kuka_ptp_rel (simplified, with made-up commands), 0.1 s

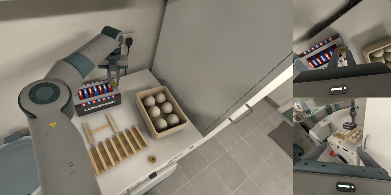R joints 15 65 36 129 -46 86 4, 362 -314 341, 23 87 -43, 85 -40 -34, 128. L joints 98 33 -100 59 99 -89 -150, 767 328 113, 0 0 -100, 9 -100 0, 25. Torso joints 661. Base. Camera 241 261 701, 59 -14 -79, -4 -99 14

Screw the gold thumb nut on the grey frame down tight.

L: PTP_REL {A1 -0.12, A2 0.01, A3 0.28, A4 0.01, A5 -0.20, A6 -0.12, A7 -0.78}
L: GRIP(11.8)
